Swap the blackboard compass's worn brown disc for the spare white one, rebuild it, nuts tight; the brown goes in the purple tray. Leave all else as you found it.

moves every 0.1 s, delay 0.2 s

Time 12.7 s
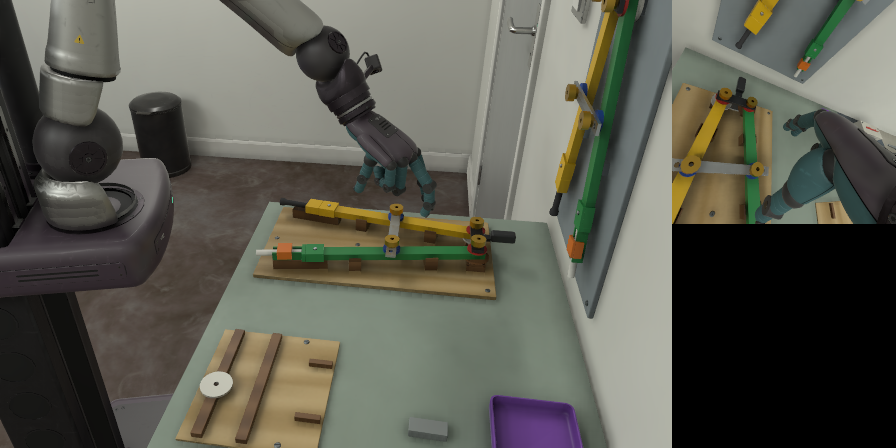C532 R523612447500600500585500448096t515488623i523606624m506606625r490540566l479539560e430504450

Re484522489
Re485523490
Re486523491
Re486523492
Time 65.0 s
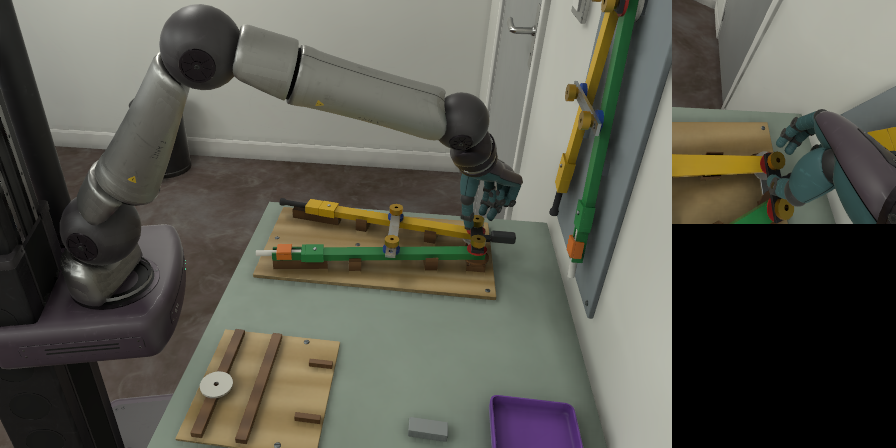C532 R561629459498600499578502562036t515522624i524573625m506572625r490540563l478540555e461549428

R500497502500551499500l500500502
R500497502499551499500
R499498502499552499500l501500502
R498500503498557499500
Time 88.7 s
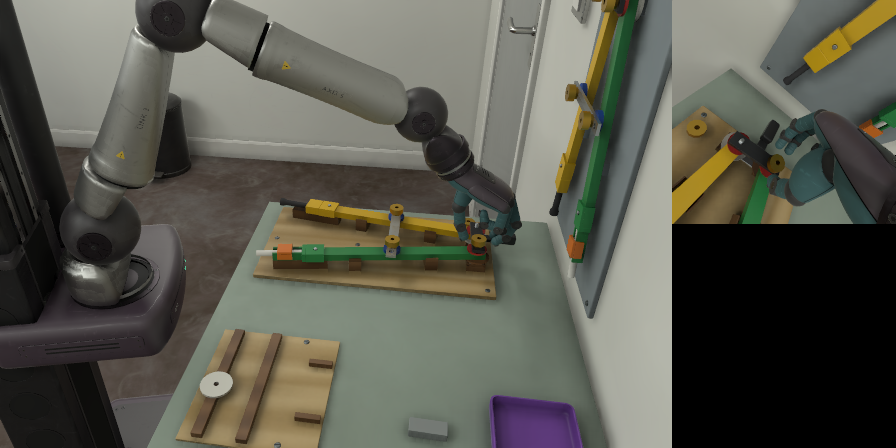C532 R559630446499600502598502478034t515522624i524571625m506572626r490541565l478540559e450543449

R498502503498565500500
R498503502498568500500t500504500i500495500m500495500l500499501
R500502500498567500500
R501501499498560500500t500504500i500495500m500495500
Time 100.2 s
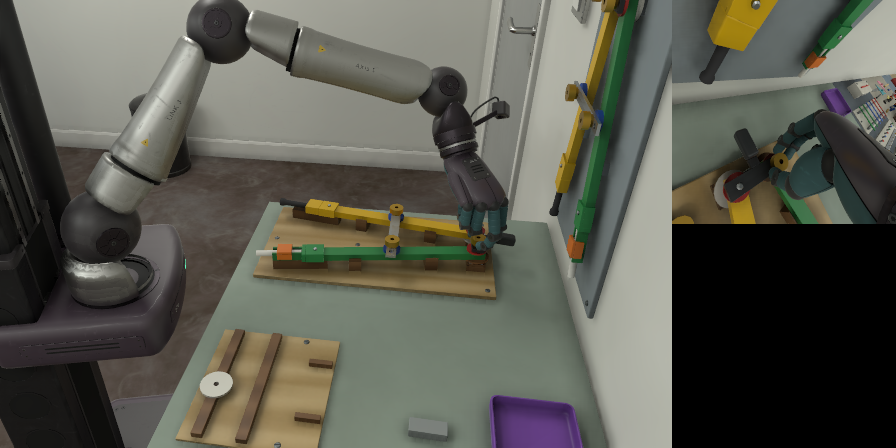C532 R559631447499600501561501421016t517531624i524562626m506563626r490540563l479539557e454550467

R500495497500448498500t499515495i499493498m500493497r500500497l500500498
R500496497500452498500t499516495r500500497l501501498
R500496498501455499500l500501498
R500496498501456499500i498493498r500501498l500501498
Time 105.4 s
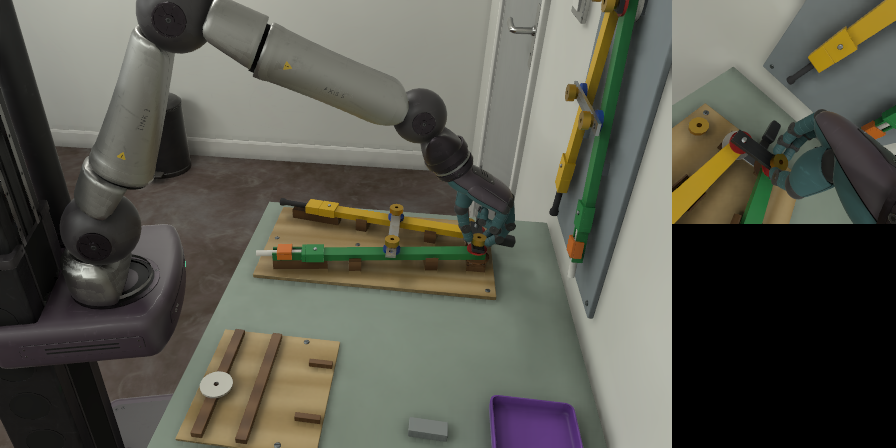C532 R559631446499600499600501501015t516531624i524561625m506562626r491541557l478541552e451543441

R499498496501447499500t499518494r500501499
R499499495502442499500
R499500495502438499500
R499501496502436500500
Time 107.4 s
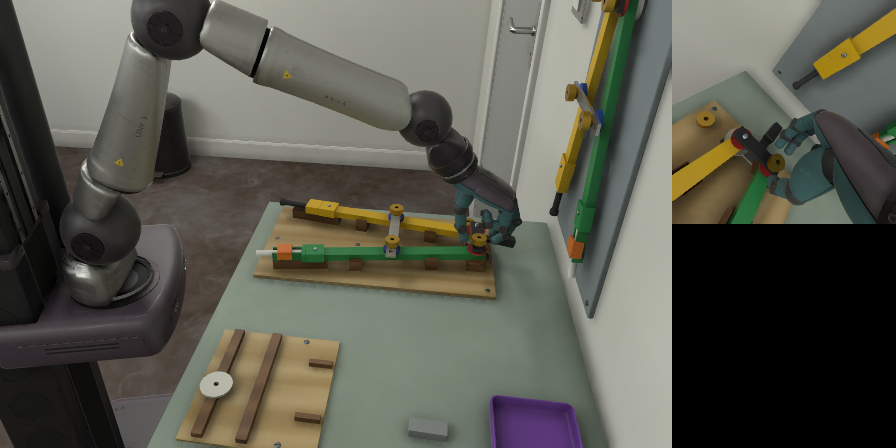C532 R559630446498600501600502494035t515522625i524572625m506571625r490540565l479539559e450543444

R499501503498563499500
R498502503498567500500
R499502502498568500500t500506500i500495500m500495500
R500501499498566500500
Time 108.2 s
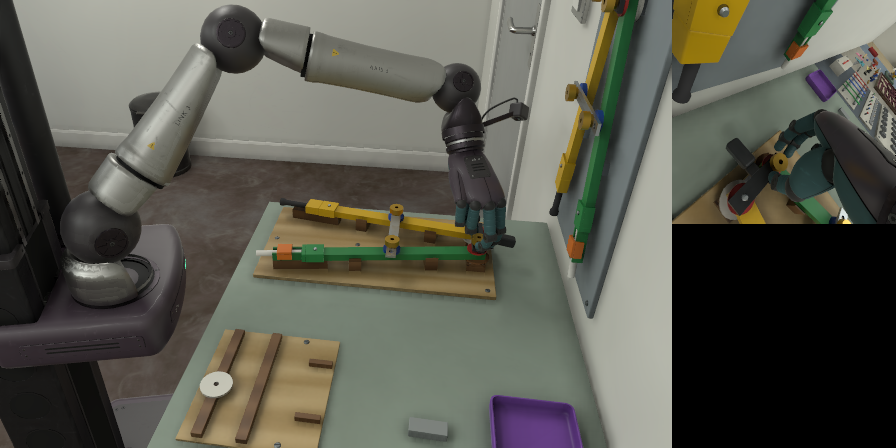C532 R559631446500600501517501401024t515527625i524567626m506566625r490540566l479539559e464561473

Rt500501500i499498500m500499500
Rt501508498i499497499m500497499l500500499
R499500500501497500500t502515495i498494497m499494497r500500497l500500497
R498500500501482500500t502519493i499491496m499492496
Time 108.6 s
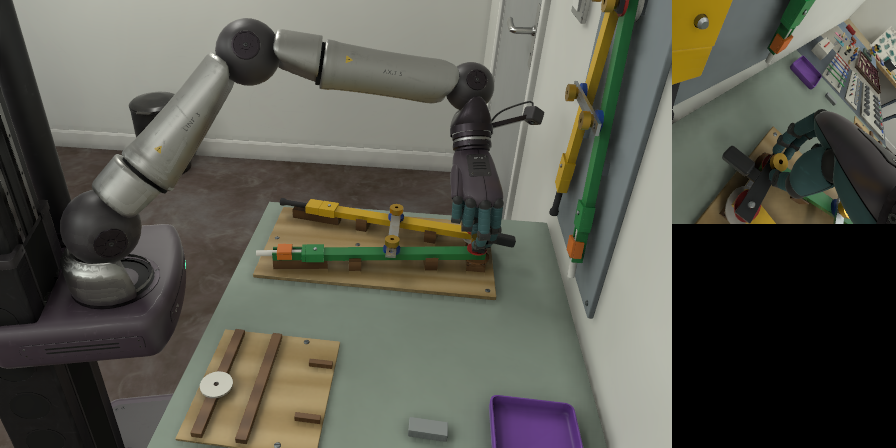C532 R559630446500600500505500400018t515529625i524562626m507563626r490540566l479539559e467564474

R497500501501464499500t502517494i499491497r500500497l501500497
R497498501500448499500t501518494i499490497m500492497r500500497l501501498
R498497500500440499500l501501498
R500496499500438500500t500517495r500500497l500500498
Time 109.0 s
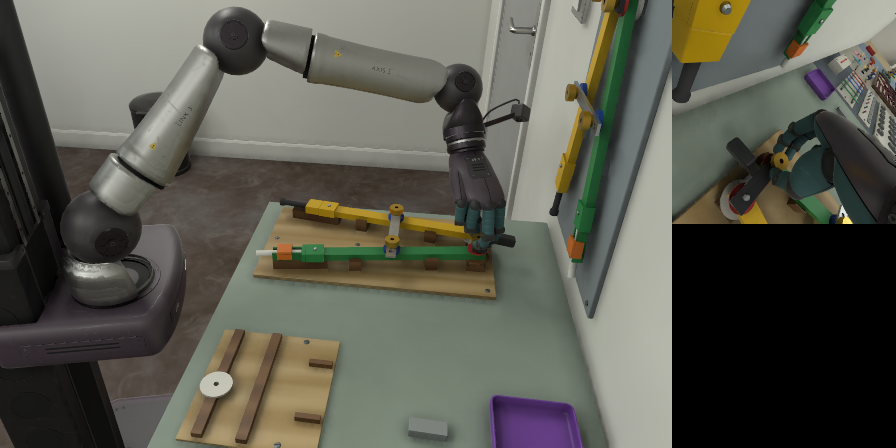C532 R559631447500600501537501407016t516532624i524562625m506562625r490540562l479539556e459556472

R501495497500439499500r500500497l500500498
R501495497500443499500
R500495497500448498500r500501498l500501498
R500496498500452498500
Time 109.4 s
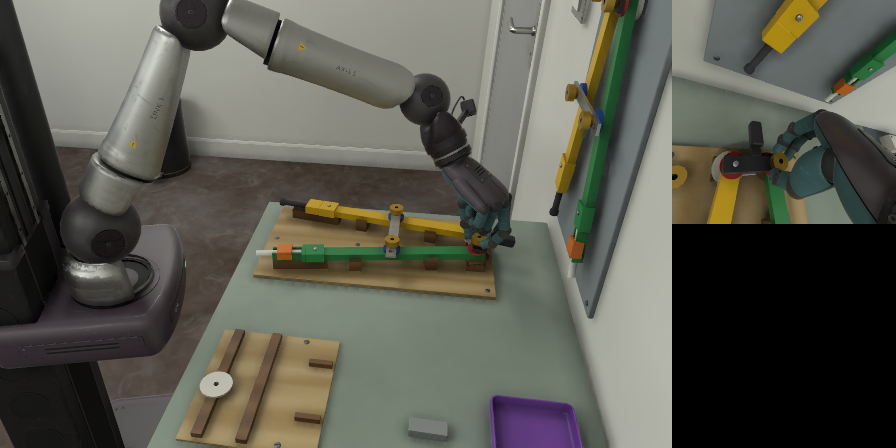C532 R559631447498600501585502447016t515531624i524562625m506562625r490540559l479540553e452547461

R500496498501455499500
R500496498501456499500r499501499l500501499
R500496497501456499500
R500496497501453499500
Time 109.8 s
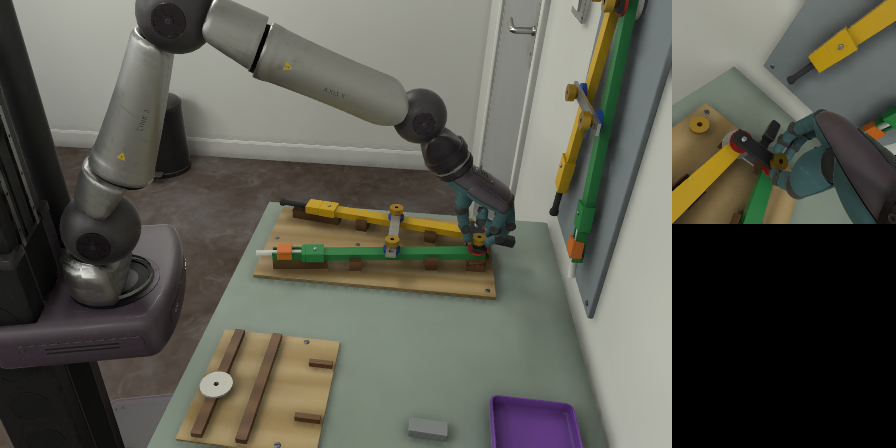C532 R559631446498600500600502501016t515531624i525562625m506562625r490541557l479541552e451543442

R500497496501450499500r500501499
R500498496502445499500
R499500496502441499500
R499500496502437499500
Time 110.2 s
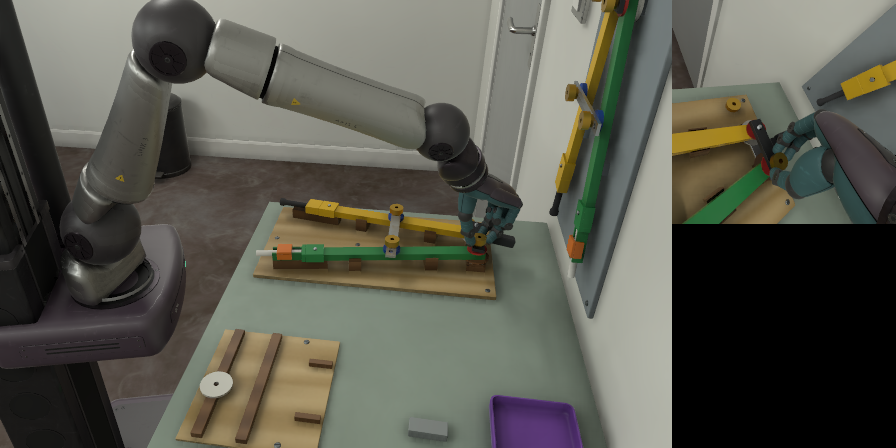C532 R559630446499600498584502554015t515531624i525562625m506562625r490542556l478542551e455546424

R499501497502436500500t500513496i498492498m500494498r500501500
R499501498502438500500t500504499i499497499m500498499
R499501498501447500500t500499500i500501500m500501500r500499500
R498500498501481501500t500497500i500503500m500503500r500499500
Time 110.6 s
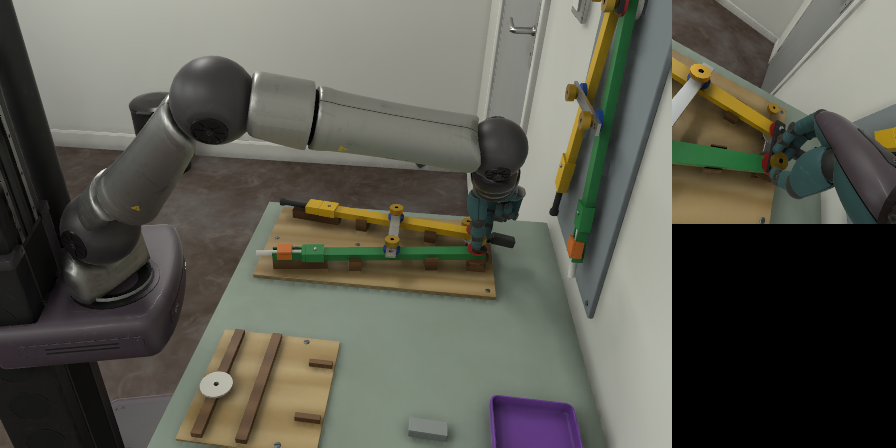C532 R559631446500600499526501596016t515531624i524563626m506562625r490542556l478542551e467559410

R498499497500519501500t500495500i500505500m500505500
R498497496500549501500t500490500i500509500m500510500r500500503l500499501
R498496497500563500500t500493500m500508500r500499504l501498505
R500495499500569500500i499503500m500504500r500499507l500499504
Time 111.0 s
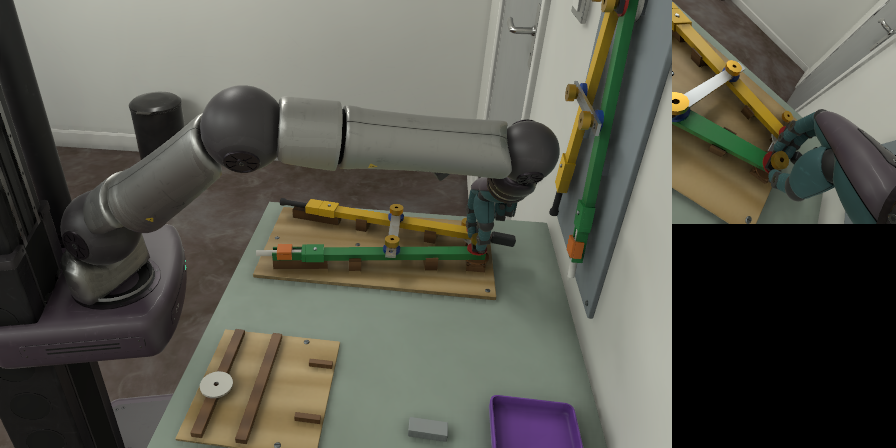C532 R559631445500600500520500598028t515526625i524568626m506568625r490541557l478541551e470563408

R500494501500569500500l500499503
R501494502500566499500t500501500m500499500r500500504l500500502
R501495502500561499500r500500502
R500496501500555498500r500500502l500500502
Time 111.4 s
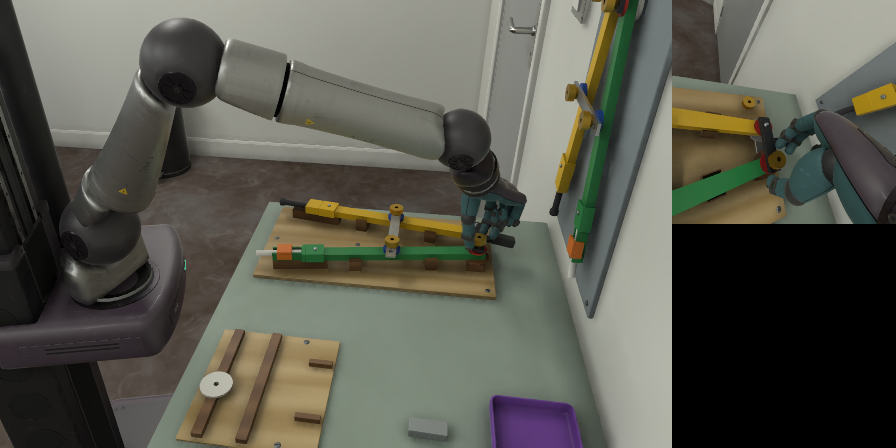C532 R559630445498600499579502562035t515522625i524572626m506572625r490540563l478540556e458550416

R500497501500551498500
R500497501500550499500l500500502
R500498501500551499500
R499499502499554500500l501500501
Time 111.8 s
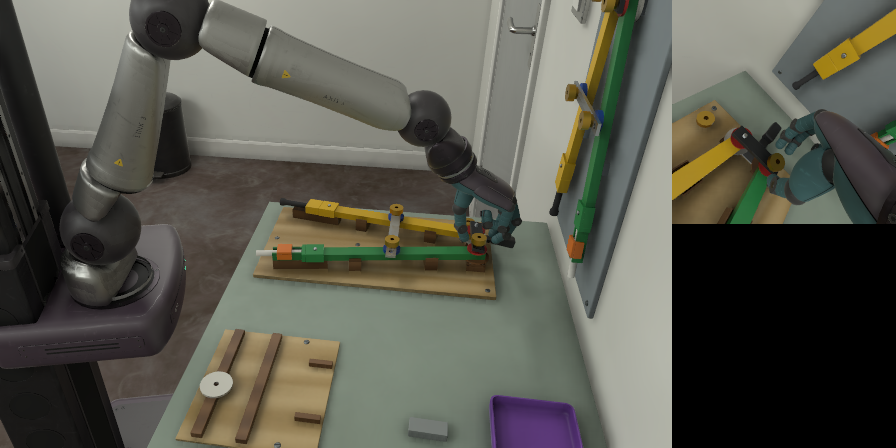C532 R559629446499600501600501494034t515523625i523572626m506572625r490540566l478540558e450542441

R498500502498559500500
R498501503498564500500l501499501
R499502503498568499500t500505500i500495500m500496500
R500501501498567499500i500494500m500495500
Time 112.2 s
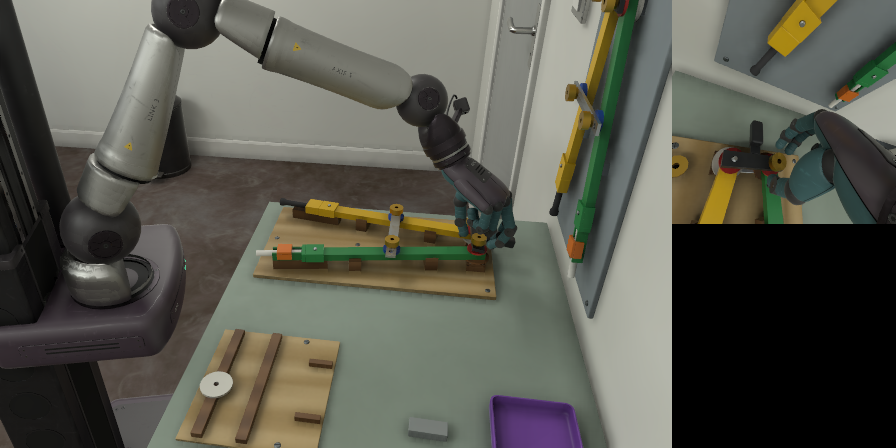C532 R558630446498600502581502441034t515523625i523572626m506572625r490540566l479540559e451545457

R501501499498562500500t500505500i500494500m500495500
R500500499498544501500t499505500i500494500m500495500
R499500499499524501500t499505500i500494500m500495500
Ri500494500m500495500
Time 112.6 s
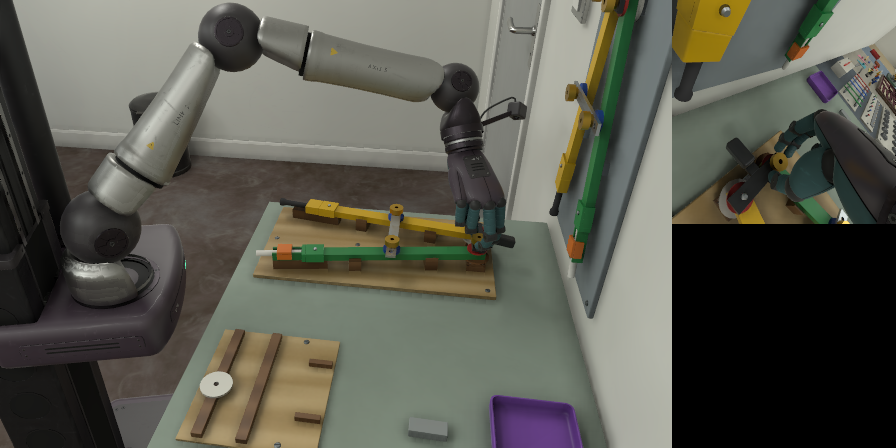C532 R559630446501600501518501402023t516528625i523565626m506566625r490540566l479539560e462558472

Rt500499500i500499500m500495500
Rt500503499i500497499m500499500
R500500500t501509498i499494498m500498499r500500499l500500499
Rt502516495i499491497m500496497r500500497l500500497
Rt502517495i498490497m500494497l501500497
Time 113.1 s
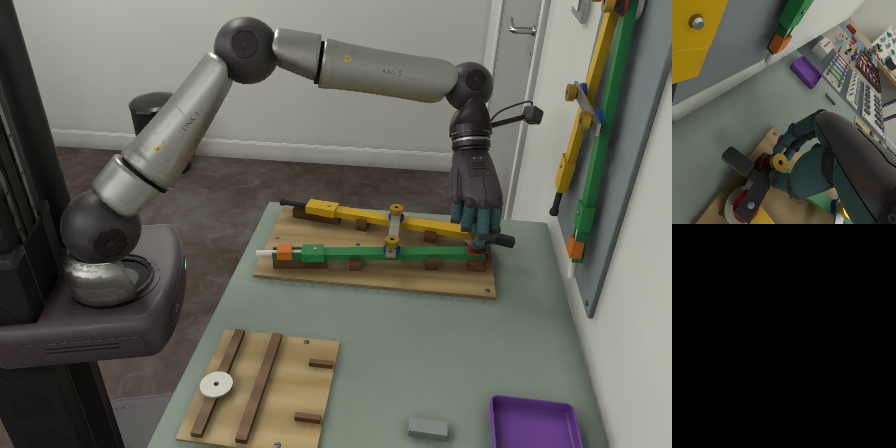C532 R559630446500600500505500400018t515529625i524562626m506562626r490540566l479539560e467564474

R499500500500492500500t502517495m500493497r500500497
R498500500500475500500i498490497r500500497l501501497
R498499501500459500500
R498498500501447500500t502517494i498489496m500493497r500500497l500500498
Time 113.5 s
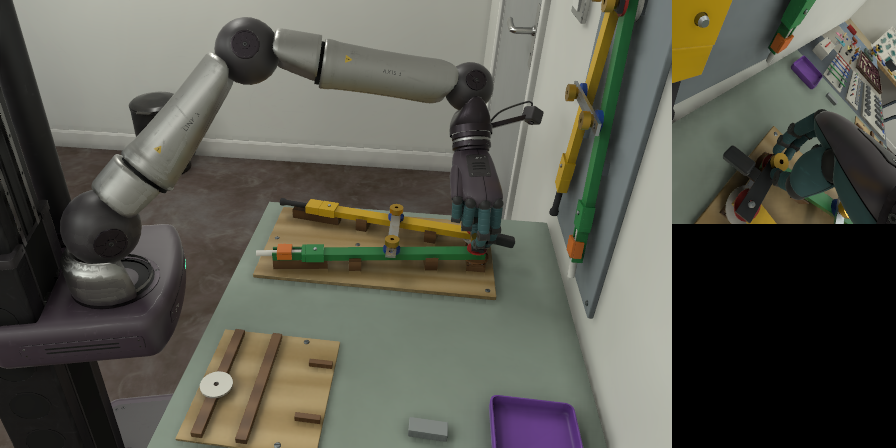C532 R559631447500600500510500400015t515531624i524562626m506562625r490540563l480539557e465562474

R499497500501441500500r500500497l500500498
R499496498500439499500l500500498
R500496498500441499500r500501498l500501498
R500496497500446498500
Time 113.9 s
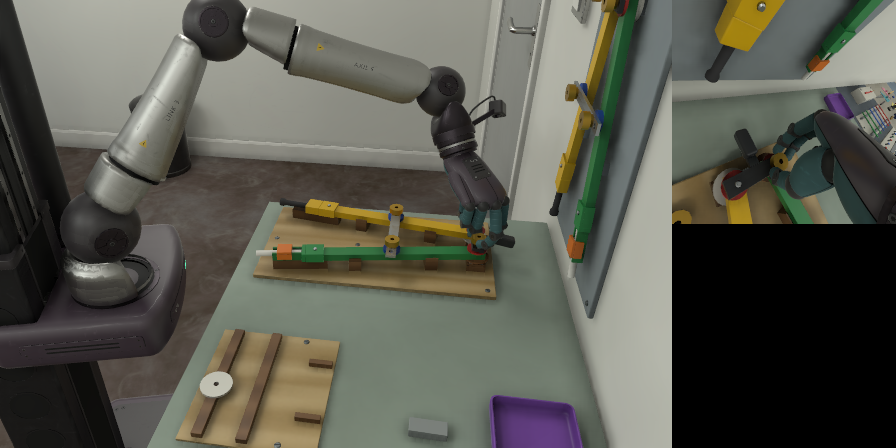C532 R559631447499600501558501418015t516532624i524562626m506562625r491540559l479539554e456552468

R500496497501450499500
R500496498501454498500t500517495r499501499l500501499
R500496498500456499500
R500496498500457499500
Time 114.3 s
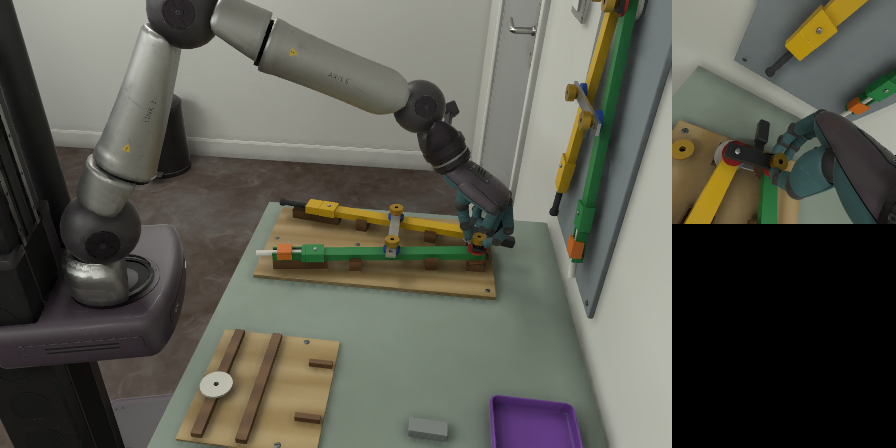C532 R559631446498600500596502471015t516532624i524561626m506561625r491541558l479540552e450544451

R500496498501456499500r500501499l500501499
R500496497501454499500
R499497496502451499500
R499499496502446499500
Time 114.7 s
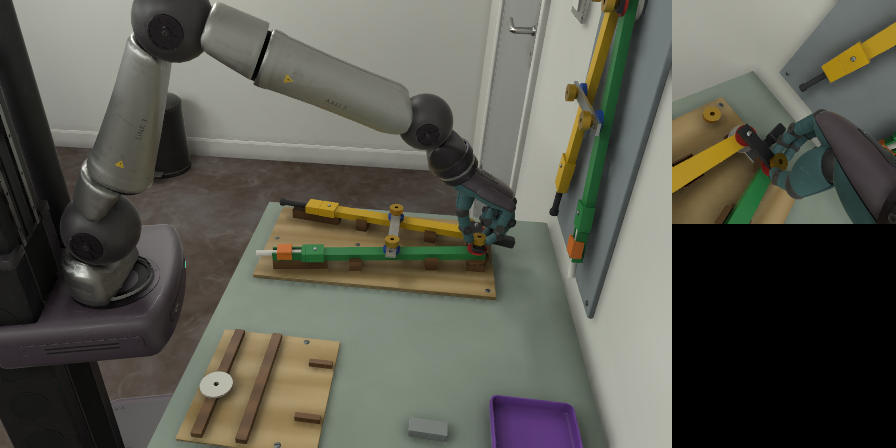C532 R559630446498600499596502528015t516531624i524561626m506561625r490542556l478542551e453544428

R499501496502442499500
R499502496502439499500
R499501497502440500500
R500500499501442500500
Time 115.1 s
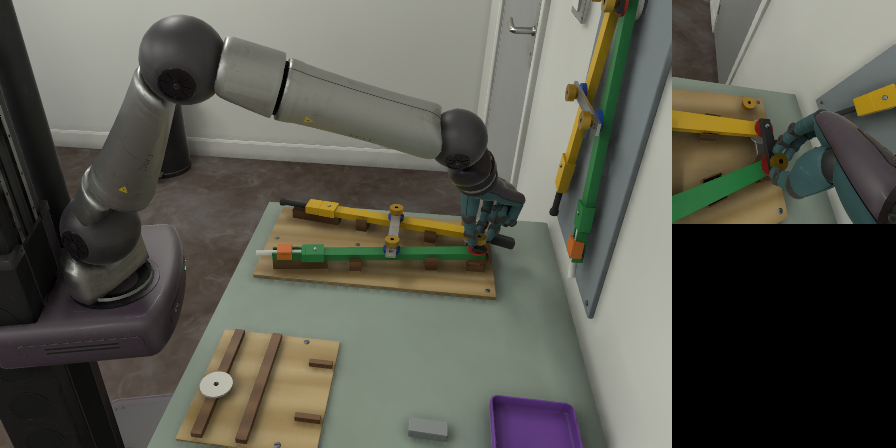C532 R559630446499600499567501574015t515532624i524562626m506561625r490542556l478542551e459551415

R500499500501452500500
R499495499501470500500
R499493499
hold
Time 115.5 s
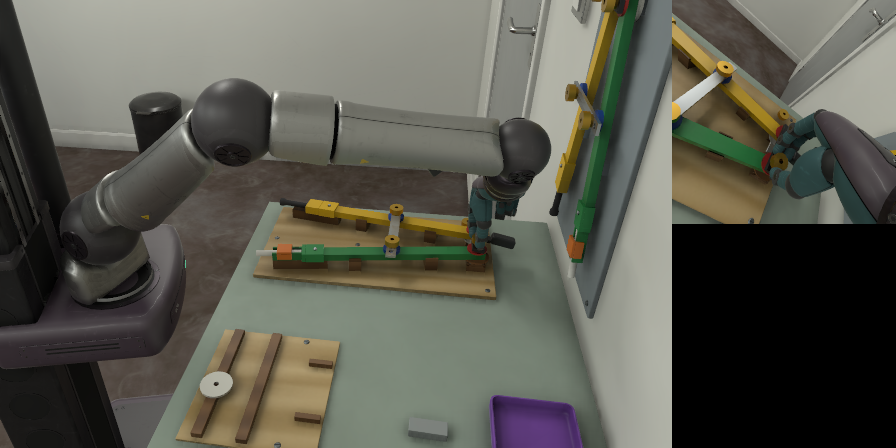C532 R559631446500600500506500600015t515532624i524562626m506562625r490542556l478542551e474567409

hold
hold
R497499494500502500500
R495498487499506500500
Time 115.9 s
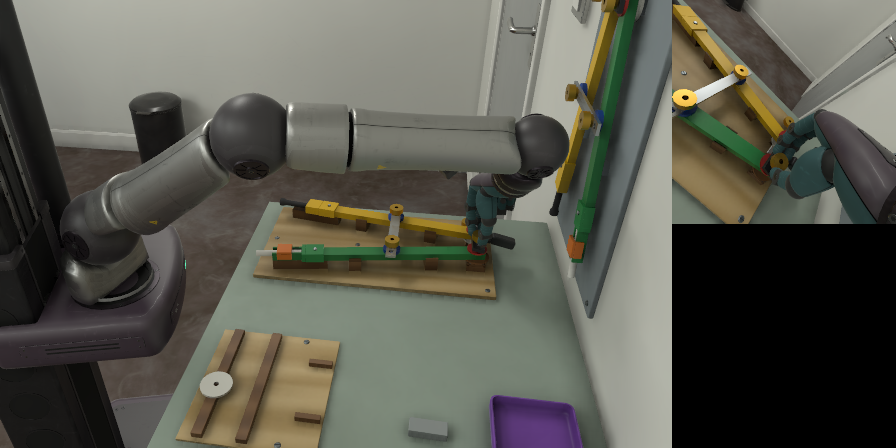C532 R559629446500600501494499600015t515532624i524561626m506562625r490542556l478542551e477570409

R490496474499512500500
R487495465500516500500
R487503463500517500500t500517495r500501500
R489513469500514500500
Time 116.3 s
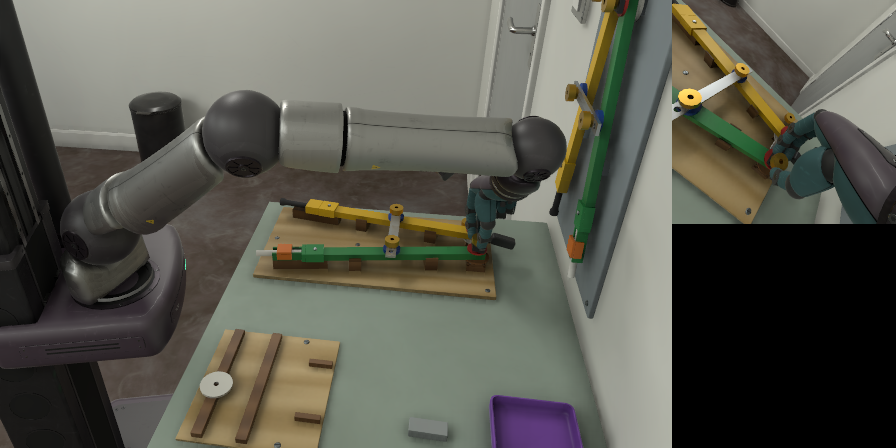C532 R558629442500600500500500600015t515532624i524561626m506562625r490542556l478542551e474568407

R493526481500509500500
R496533491
R498531498
R499524500
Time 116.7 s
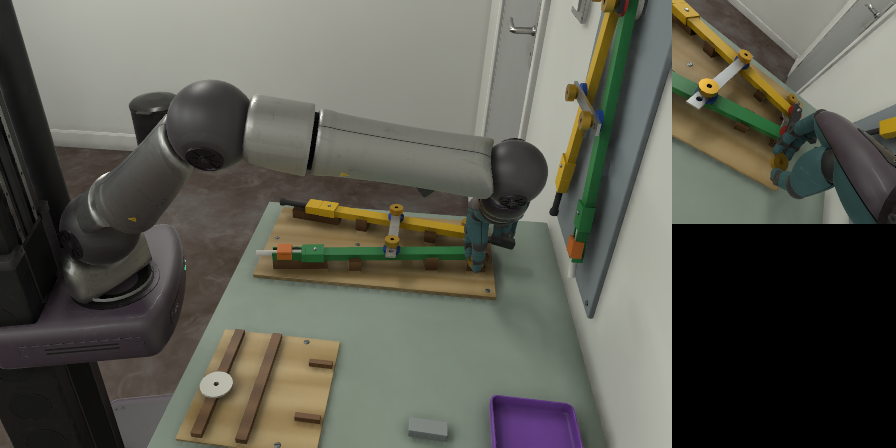C532 R554632431500600500517500598015t514531625i524561625m506562625r490543556l478542551e467563402

R499513500
hold
hold
Rt502518494i498490497
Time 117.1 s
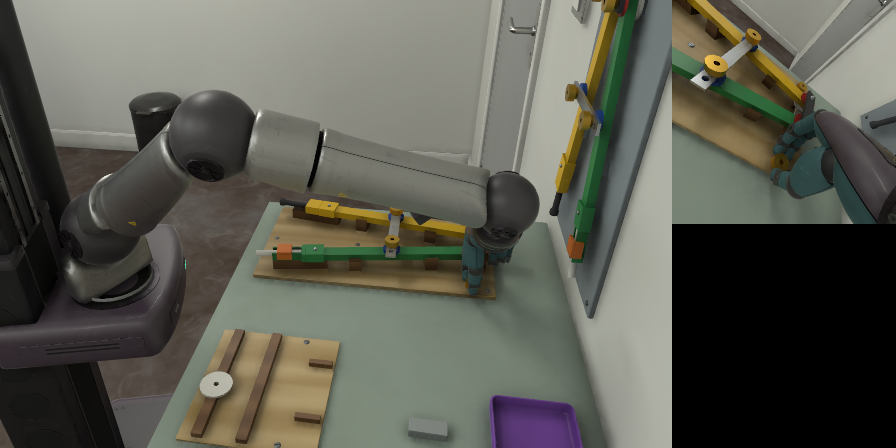C532 R554641430500600500518500598015t514531625i524561625m506562625r490543556l478542551e468566400

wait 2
Rt501509498i499495499m500496499
Rt500499500i500499500m500499500
Rt500497500i500502500m500502500
Rt500496500i500504500m500504500
Rt500496500i500506500m500506500r500499502l500499501
Rt501497500i499507500m500506500r500500504l501497503
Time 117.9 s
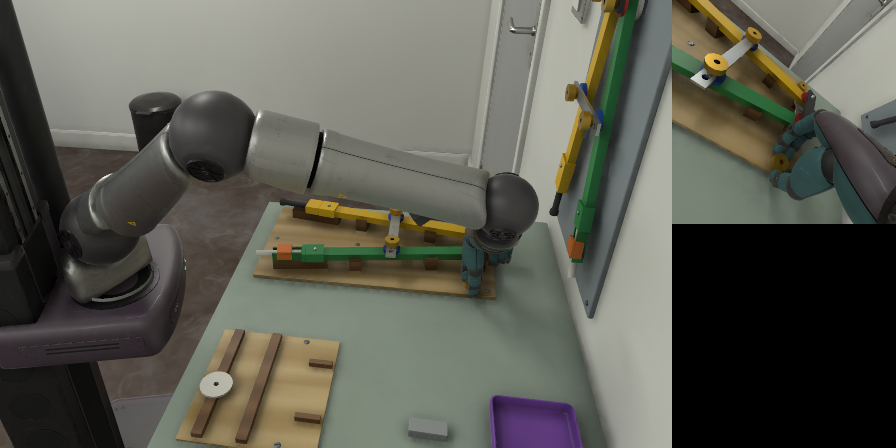C532 R554641430500600500518500598019t514529625i524562626m506563625r490543556l478542551e468566400

Rt501499500m500505500r500499504l500499504
Ri500506500m500504500r500497504l500499503
R499496502t501495500i500510500m500509500r500497504l500501504
R499487502t501495500i500510500m500510501r500498504l501499505
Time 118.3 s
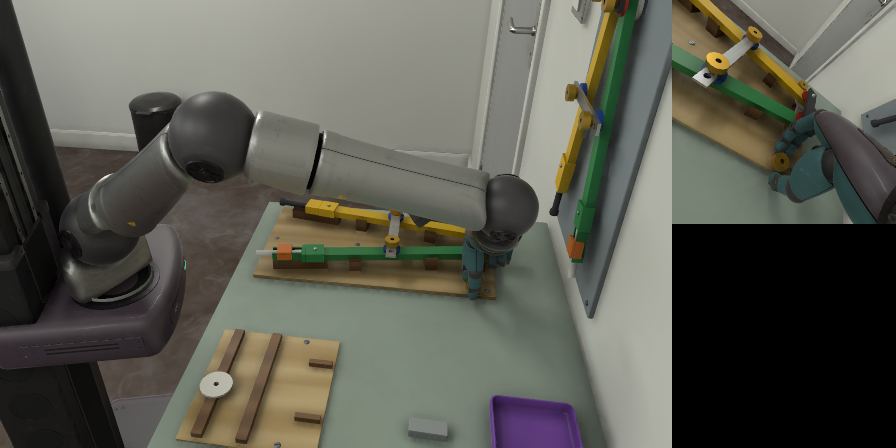C532 R554642430500600500519500598027t514526625i523567625m506569625r490541561l478540554e468566400

R499475502m500510501r500500502
R499463502i500499500r500500502
R501457503t500504500i500496500m500496500r500501502
R504456507m500495500
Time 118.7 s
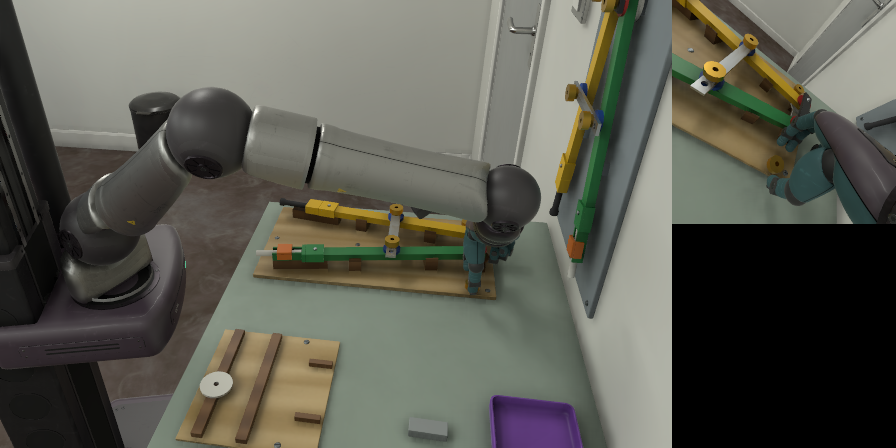C532 R554635430500600500518500598041t515521625i523576625m506579626r490540564l479539559e467564401

R512464519500499500500i500496501m500495500
R524477535500498500500i500496501m500495500
R533492547i500499500m500497500
R536503551500498501500t500505499i500498499m500497499r500500499
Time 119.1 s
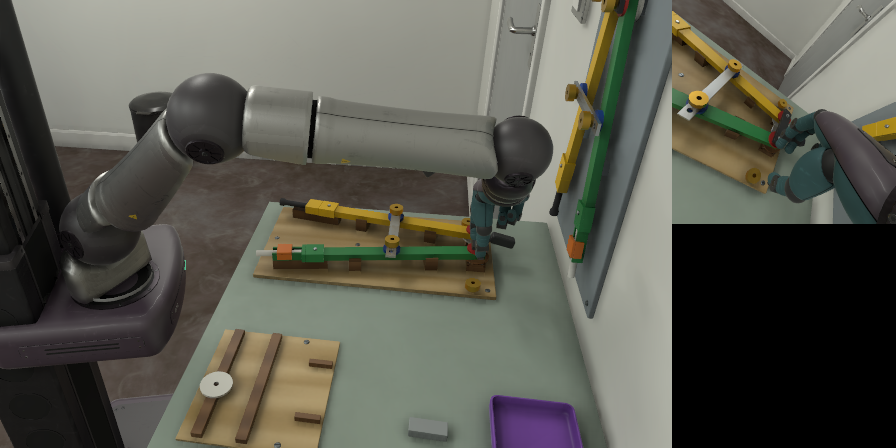C532 R557623434500600500518500598032t515525625i523572626m506573626r490540566l479539559e467562404

R529510543500498500500t500500499i500498500m500497500r499500500
R518517528t500499500m500498500
R508517514
hold
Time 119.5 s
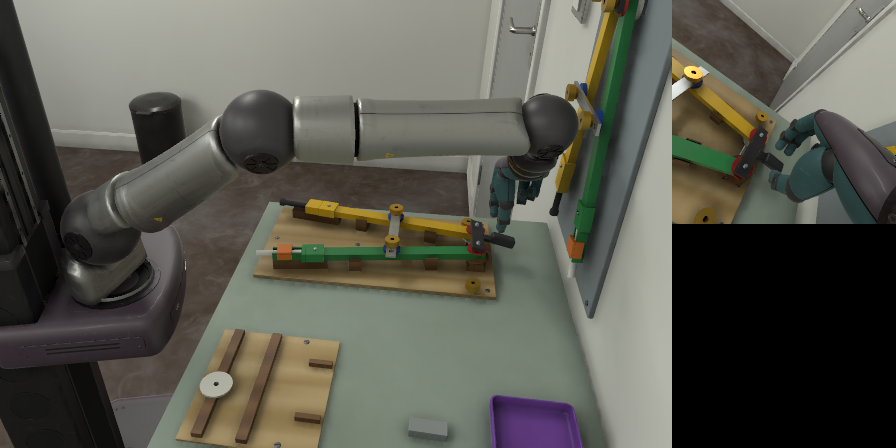C532 R568625451499600500515500599027t515526624i523569626m506569625r490540566l479539559e480572415

Rr501500500
hold
hold
R500506500
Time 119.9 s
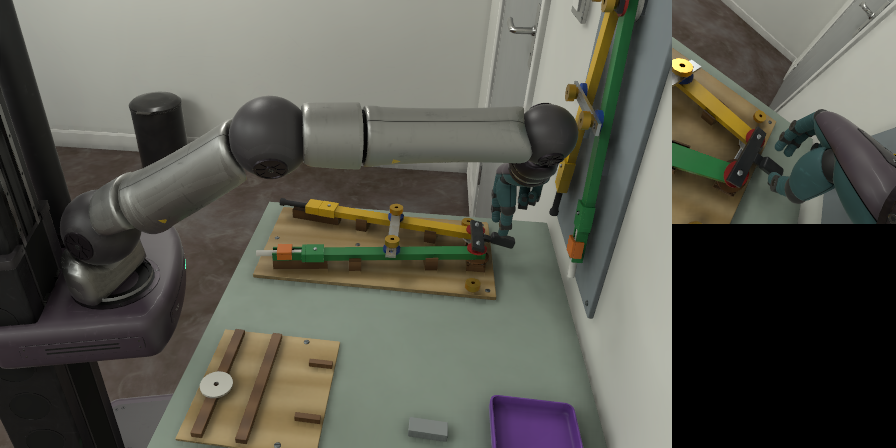C532 R569628452500600500515500599028t515525624i523568626m506569625r490540566l479539559e481573415

R500513501500499500500t500505500i500494500m500495500
R499517501
R499516501t500505500i500493500m500495500
R499511500t500505500i500493500m500495500
Rt500499500i500493500m500495500
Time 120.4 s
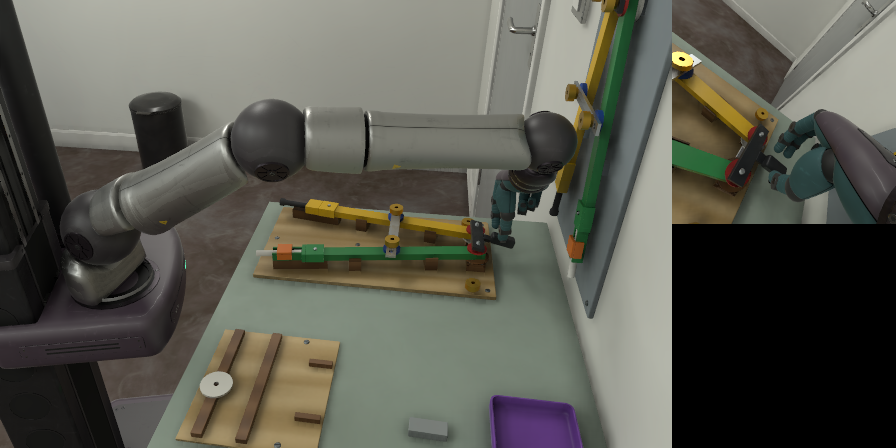C532 R569632453500600500514500599020t515529624i523563626m506564625r491540566l479539559e482574415

R499502500t500499500i500498499m500495500
Rm500494500
Rt500507498i500495498m500499499
Rt501513497i499492498m500498498r499500498l500500498
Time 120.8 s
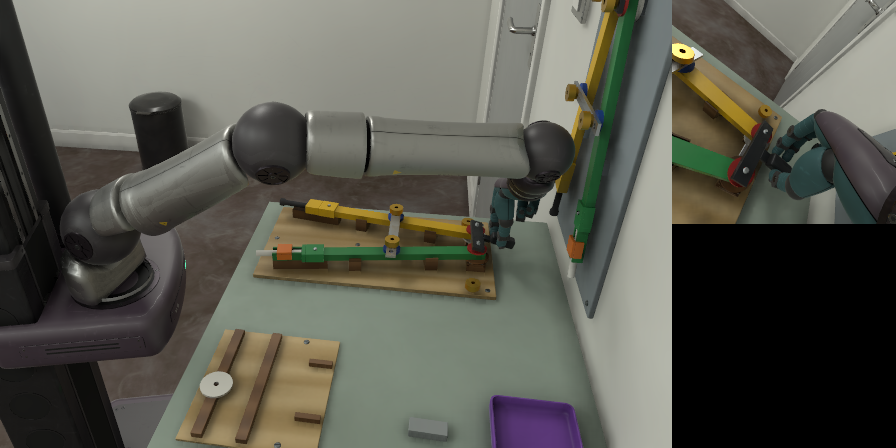C532 R569634453500600500514500599016t515528625i524559626m506560626r491540566l479539559e482575415

Rt501518495i499490498m499496497r500500497
Rm499494497l501500497
Ri498490497r500500497
R498499500499500497500r500500497l501501498
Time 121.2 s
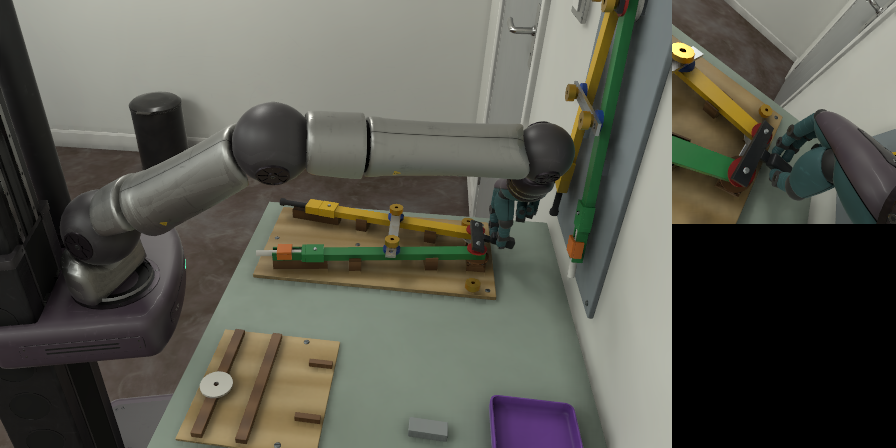C532 R569634453500600500514500599013t515530624i525558626m506559625r490540564l479539558e482575415

R497497500498500492500l500500498
R496495500498500487500r500500497l500500498
R495494500497500484500
R495492500497500484500r500501497l500501498
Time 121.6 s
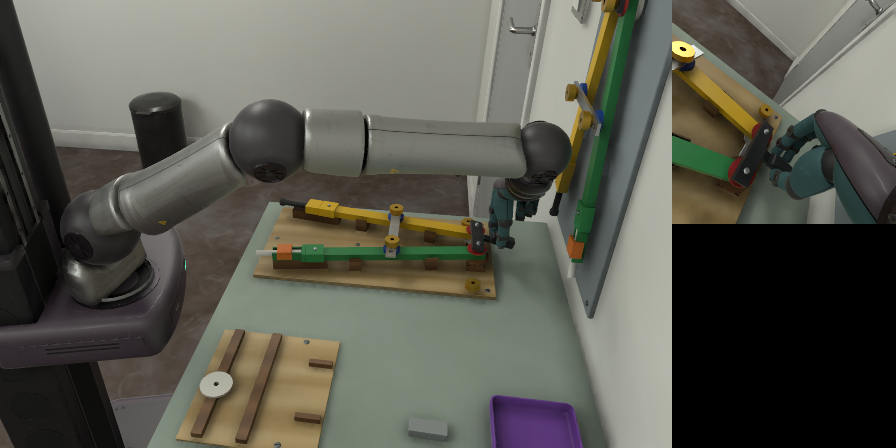C532 R569634453505600499514500599013t515530624i524558626m506559625r490540561l479540555e479571413

R496488500498500488500
R498485500499500492500
R499484500t503516496r499501498l500501498
R499487500
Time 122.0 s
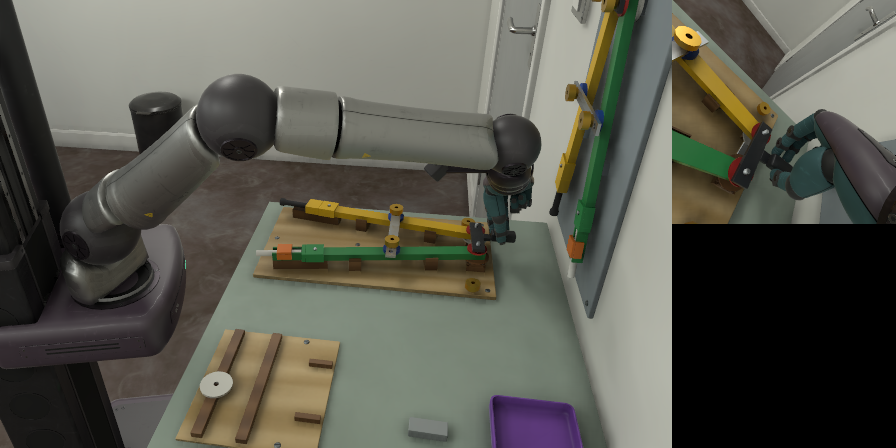C532 R569632453520598497515500599013t514530624i524558626m506559625r491541558l479540553e472564411

hold
Rr500502499
hold
hold
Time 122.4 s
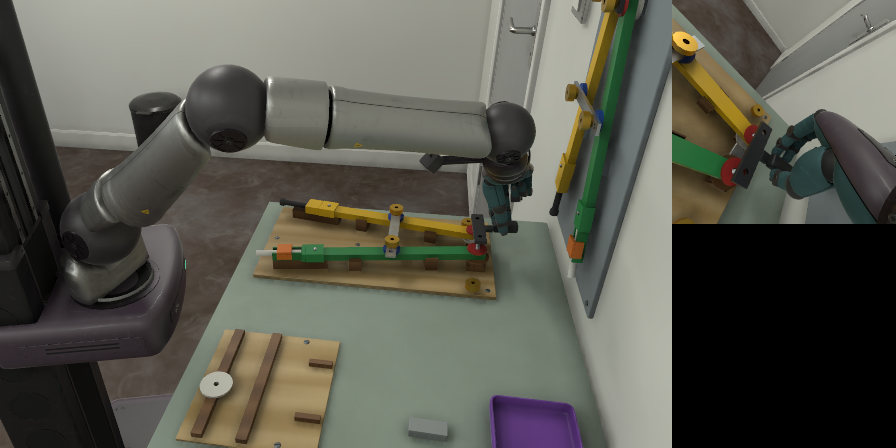C532 R569627453524597496515500599013t515530625i524558626m506559625r490542556l478541551e470562411

R496493498500503500500
R492488495500509500500
R484488490500521500500
R476492484500533501500
R471496480501541501500
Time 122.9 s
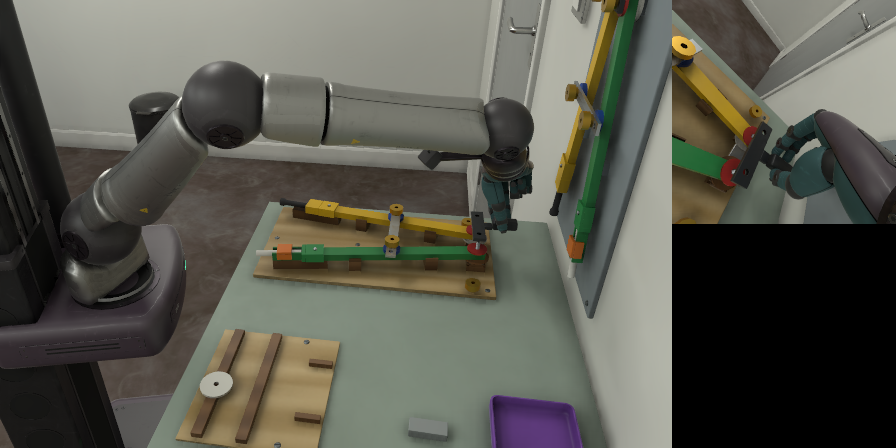C532 R568626452523597496518500598013t515530625i524558626m506559625r490543556l478541551e469560411

R469497478501544500500
R468498478501545500500
R468498478501545500500
R468498478501545501500
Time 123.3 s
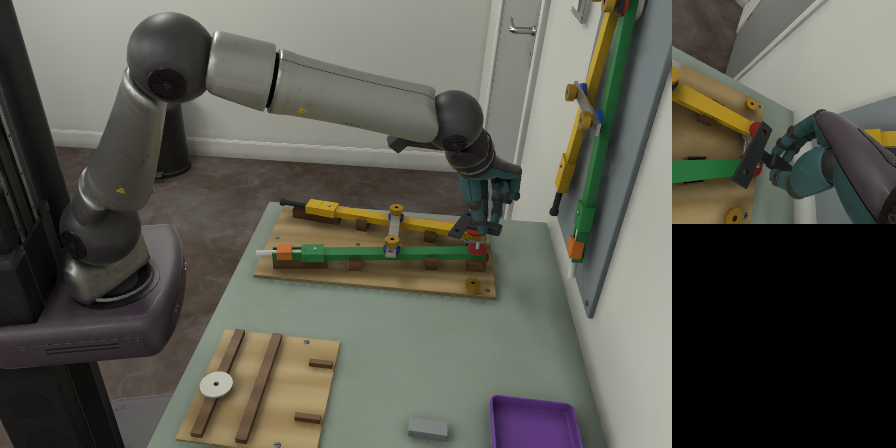C532 R559624446518597487558500582013t515530625i524558626m506559625r490543556l478541551e453547416

R469497478501545500500
R469497478501545500500
R470498478501544500500
R472507479500541500500
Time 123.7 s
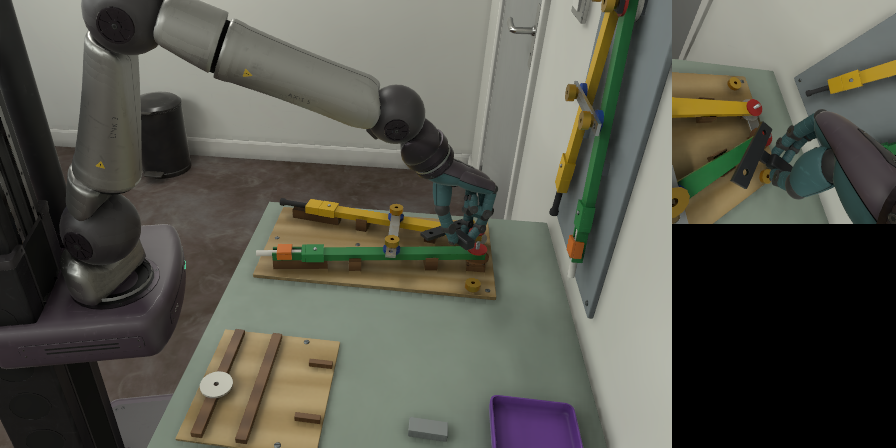C532 R548624438509598481591500541013t515530625i524558626m506559625r490543556l478541551e439538430

R476519481500535500500
R484532488499524500500
R492540493
R497538498t503516495i498489496m500495498
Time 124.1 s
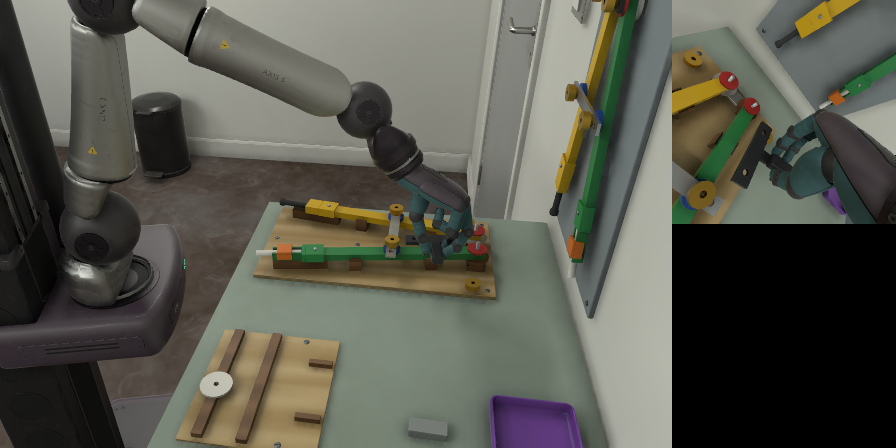C532 R539626430499598480600500493013t515530625i524558626m506559625r490543556l478541551e432536440

R499531499500501500500
R499518500
hold
hold
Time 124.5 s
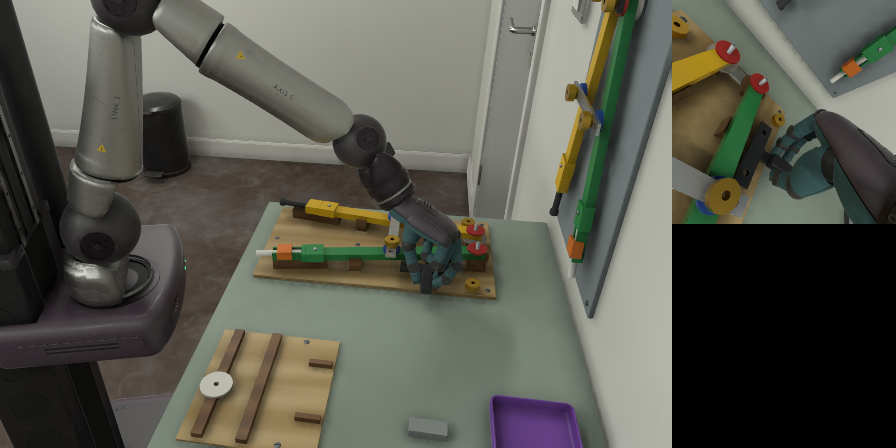C532 R537639429497598480598500483013t515530625i525558626m506559625r490543556l478541551e438537444

hold
Rt503512496i498492497m500496498
Rt501504499i499497499m500499499
Rt500499500i500501500m500501500
Rt500497500i500504500m500503500
